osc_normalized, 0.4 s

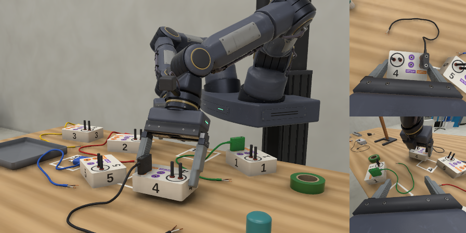R 483 432 62, 17 89 -42, 98 -19 0, 92. L 591 625 36, 37 34 -87, 67 -74 -1, 100. Camera 785 1186 263, -35 -92 -20, -94 35 0

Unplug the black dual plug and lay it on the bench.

[0.000, 0.000, 0.000, 0.000, 0.000, 0.000, -0.67, -0.178, -0.214, 0.007, 0.006, 0.000, -0.467, -0.59]
